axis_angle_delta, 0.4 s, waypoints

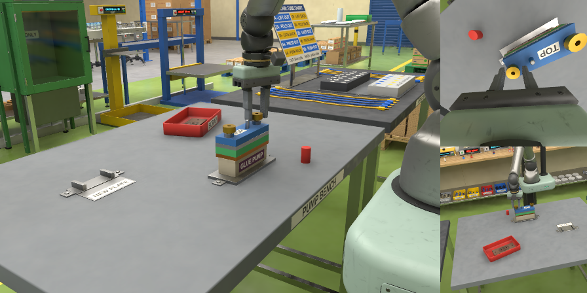R 500 -238 126, 0 0 -100, 39 92 0, 37. Base. Camera 6 637 383, 54 -78 -32, -83 -56 -1

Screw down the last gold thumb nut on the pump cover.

position: -0.1 0.0 0.0; rotation: 0.01 0.00 1.00 52.8
base: 0.0 0.0 0.0
